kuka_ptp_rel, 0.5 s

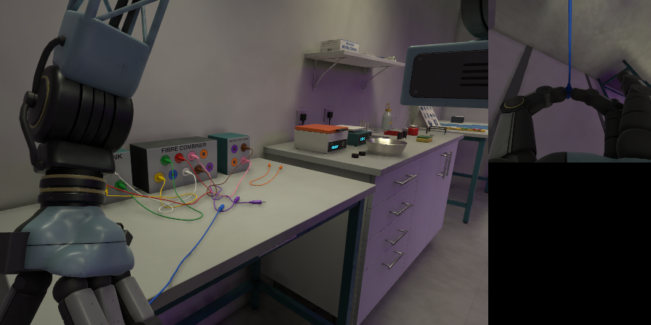R joints -61 60 -4 98 -115 -32 -26, 327 655 55, -31 31 -90, -87 -47 14, 4, tips 0 -17 158, 30 94 176, 0 11 161, -30 95 177. Torso joints 709. Camera 68 702 330, 62 -74 -24, -76 -65 2

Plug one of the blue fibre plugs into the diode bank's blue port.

PTP_REL {A1 -0.85, A2 -5.05, A3 0.57, A4 3.54, A5 -6.73, A6 0.47, A7 5.92}
GRIP(0.0)
